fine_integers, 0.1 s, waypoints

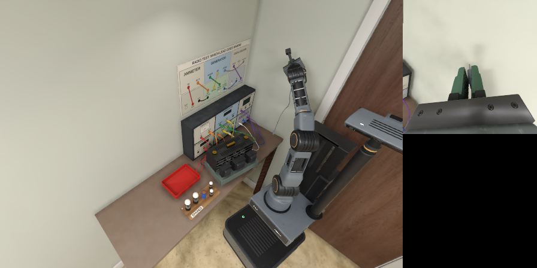R -269 -390 577, -76 -65 -8, -51 51 69, 10. Base. Camera 773 238 1039, -41 -61 -68, -84 55 1
-26944,-39021,57717,11068,-12234,-374,1036,0,0,0

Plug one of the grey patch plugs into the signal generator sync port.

-26895,-39013,57694,11040,-12334,-257,0,0,0,2
